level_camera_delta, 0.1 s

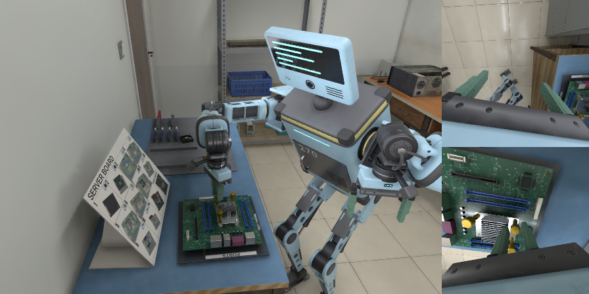R -17 655 856, 0 100 0, -48 0 88, 27. L 387 526 601, 1 100 0, -99 1 17, 110. Base. Camera 751, 0 48 88, 100 1 0

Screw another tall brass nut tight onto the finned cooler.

R500501500500445500500 B500500500
